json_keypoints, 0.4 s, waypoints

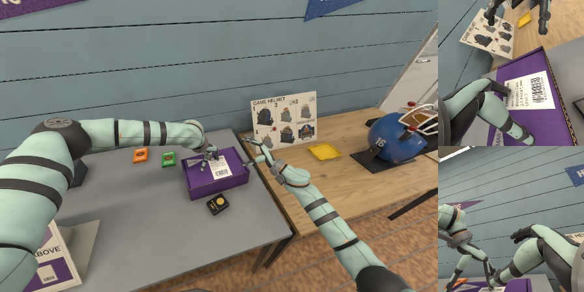R 576 -3 184, 8 97 -24, 79 8 61, 80, tips 13 -6 104, 18 86 105, 3 86 106. L 569 128 107, -16 7 -98, -88 44 17, 81, tips 13 10 103, 18 -88 105, 3 -89 105. Base. Head 9 35. Camera 145 14 599, 73 13 -67, 16 -99 -2
{"right": {"points": [565.5, -119.2, 212.9, 536.6, -7.4, 153.4, 614.9, 1.0, 214.5], "thumb": [12.9, -6.4, 104.4], "index": [18.1, 86.1, 105.0], "middle": [3.4, 85.7, 105.6]}, "left": {"points": [587.9, 119.3, 225.0, 524.5, 150.3, 115.7, 613.1, 106.1, 98.1], "thumb": [12.9, 10.4, 103.2], "index": [17.8, -88.2, 104.5], "middle": [3.2, -89.2, 105.1]}, "base": [0.0, 0.0, 0.000], "head": [0.158, 0.611]}

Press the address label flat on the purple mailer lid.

{"right": {"points": [587.3, -190.6, 232.8, 558.0, -78.6, 173.4, 636.9, -70.3, 235.3], "thumb": [13.0, -10.3, 103.5], "index": [18.0, 89.2, 104.6], "middle": [3.5, 89.6, 105.5]}, "left": {"points": [585.1, 118.2, 216.9, 522.2, 149.1, 107.3, 610.8, 104.8, 90.0], "thumb": [12.5, 10.9, 102.9], "index": [17.9, -89.5, 104.5], "middle": [3.3, -89.3, 105.1]}}
